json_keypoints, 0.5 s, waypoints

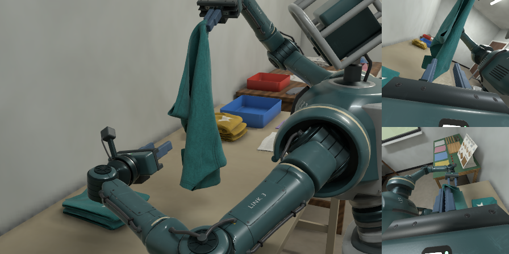R 404 -45 554, -1 88 -48, 100 0 -1, 3. L 429 179 289, -7 -100 6, -96 8 25, 41. Base. Camera -92 1110 676, 40 -86 -30, -90 -43 0
{"right": {"points": [404.9, -150.6, 611.1, 392.6, -45.3, 553.8, 415.8, -45.2, 553.7]}, "left": {"points": [437.4, 298.3, 281.0, 399.9, 181.3, 296.2, 458.4, 176.3, 280.9]}, "base": [0.0, 0.0, 0.000]}

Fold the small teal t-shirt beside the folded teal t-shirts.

{"right": {"points": [404.7, -150.4, 611.4, 393.4, -45.0, 554.1, 414.6, -44.9, 554.0]}, "left": {"points": [465.5, 269.8, 269.6, 425.2, 156.7, 299.6, 485.6, 151.3, 299.0]}, "base": [0.0, -0.1, 0.000]}
